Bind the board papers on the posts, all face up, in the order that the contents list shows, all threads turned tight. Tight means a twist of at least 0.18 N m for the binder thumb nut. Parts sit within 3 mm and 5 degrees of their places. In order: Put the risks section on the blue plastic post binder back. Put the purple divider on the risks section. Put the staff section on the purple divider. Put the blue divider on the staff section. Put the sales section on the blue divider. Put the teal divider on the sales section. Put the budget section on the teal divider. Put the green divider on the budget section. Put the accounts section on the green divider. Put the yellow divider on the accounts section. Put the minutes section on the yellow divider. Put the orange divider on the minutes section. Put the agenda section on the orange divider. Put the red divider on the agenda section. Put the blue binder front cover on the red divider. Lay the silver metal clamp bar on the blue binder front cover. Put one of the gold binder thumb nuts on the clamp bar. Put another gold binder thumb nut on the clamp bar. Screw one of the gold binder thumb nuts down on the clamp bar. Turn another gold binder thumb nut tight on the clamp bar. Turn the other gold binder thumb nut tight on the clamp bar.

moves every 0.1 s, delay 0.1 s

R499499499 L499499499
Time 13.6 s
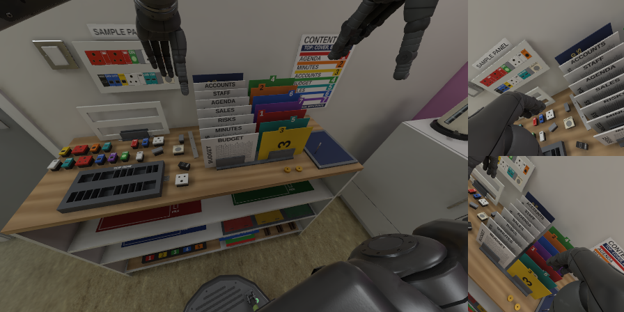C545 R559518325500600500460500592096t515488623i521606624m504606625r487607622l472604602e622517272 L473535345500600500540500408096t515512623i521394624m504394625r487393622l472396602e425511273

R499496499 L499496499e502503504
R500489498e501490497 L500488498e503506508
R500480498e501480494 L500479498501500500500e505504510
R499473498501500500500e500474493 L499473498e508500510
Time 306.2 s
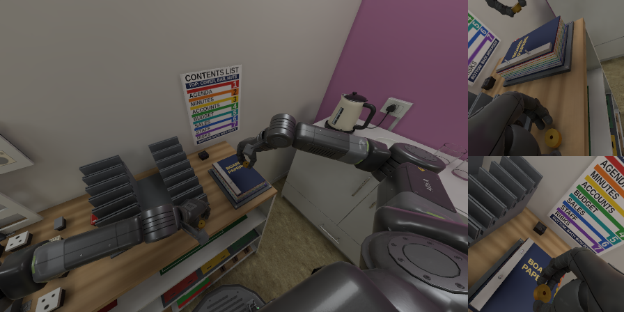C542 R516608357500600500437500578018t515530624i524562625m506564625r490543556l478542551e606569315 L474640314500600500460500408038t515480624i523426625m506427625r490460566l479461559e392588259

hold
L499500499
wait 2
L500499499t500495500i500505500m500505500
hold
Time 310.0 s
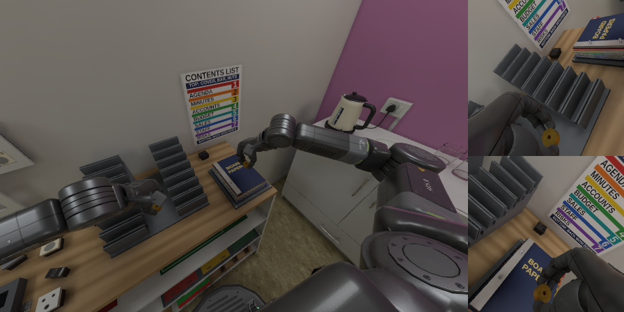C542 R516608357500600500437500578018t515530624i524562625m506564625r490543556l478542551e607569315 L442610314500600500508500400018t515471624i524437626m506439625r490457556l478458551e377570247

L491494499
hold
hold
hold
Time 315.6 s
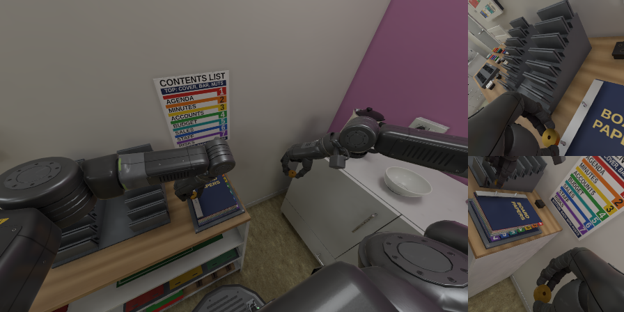C542 R554602340500600500419500559018t515529625i524562625m505563625r490543556l478542551e630544274 L468616328500600500600500493018t515471624i524437626m507439625r490457556l478458551e426557289

L499504499
L499504500
L499504500
L499504500
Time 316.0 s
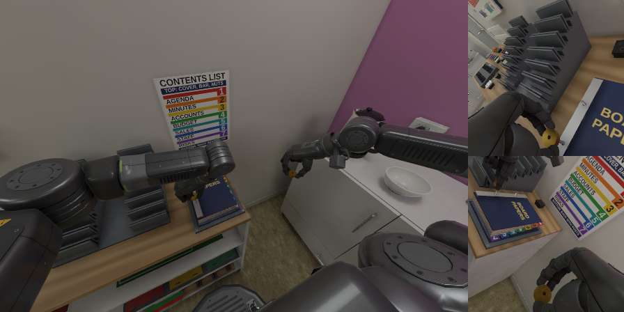C542 R554602340500600500419500559018t515529625i524562625m505563625r490543556l478542551e630544274 L468618328500600500600500493018t515471624i524437626m507439625r490457556l478458551e426558289

L500504499
L500504499
L499504500
L499504500
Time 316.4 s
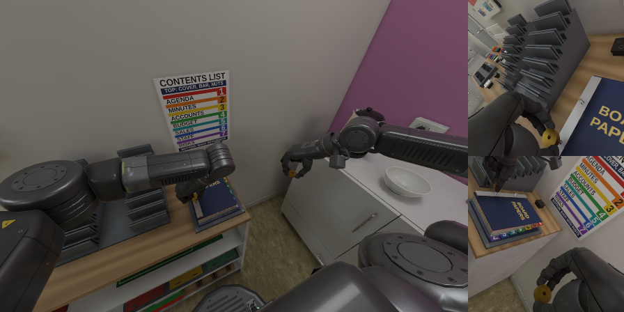C542 R554602340500600500419500559018t515529625i524562625m505563625r490543556l478542551e630544274 L469620328500600500600500493018t515471624i524437626m507439625r490457556l478458551e426560289

L499504499
L499504499
L499503499
L499503500
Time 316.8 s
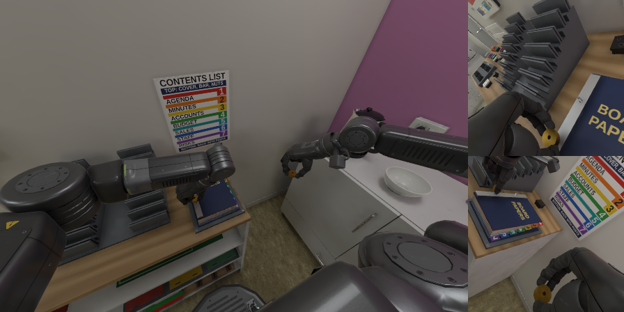C542 R554602340500600500419500559018t515529625i524562625m505563625r490543556l478542551e630544274 L468622328500600500600500493018t515471624i524437626m507439625r490457556l478458551e426561289

L499504500
L499505499
L499505499
L499504499
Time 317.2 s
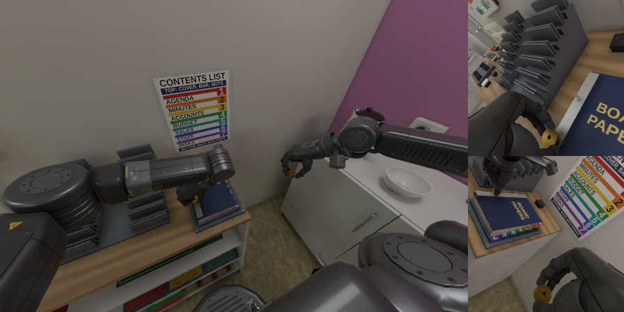C542 R554602340500600500419500559018t515529625i524562625m505563625r490543556l478542551e630544274 L468624328500600500600500493018t515471624i524437626m507439625r490457556l478458551e427562289

L499503499
hold
hold
L499499500
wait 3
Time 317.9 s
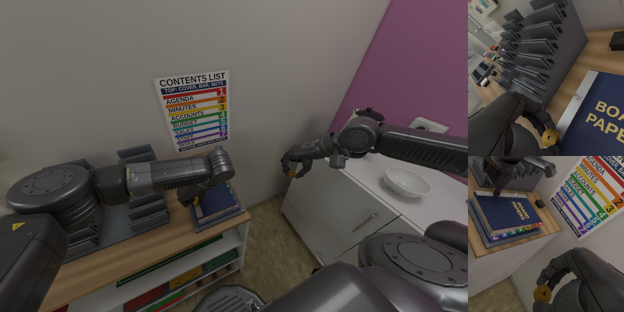C542 R554602340500600500419500559018t515529625i524562625m505563625r490543556l478542551e630544274 L468625329500600500600500493018t515472624i524438625m506439625r490457556l478458551e427563289

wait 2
L499500499500508500500
L499500499500517500500e491505497
L499499500500528500500
L499500500500536500500e481489494
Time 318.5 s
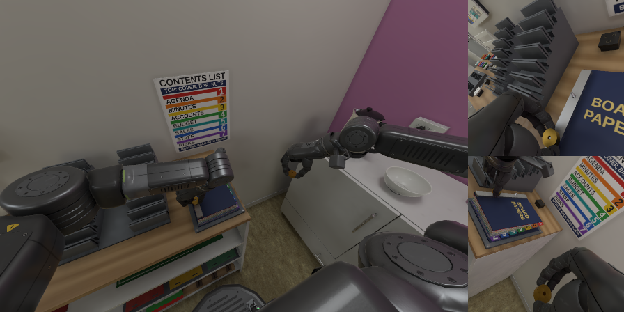C542 R554602340500600500419500559018t515529625i524562625m505563625r490543556l478542551e630544274 L468625328500600500598500478018t515472624i524438625m506439625r490457556l478458551e425563289

L499499500500541500500
L499500500500542500500
L499500500500541500500
L500499500500541499500
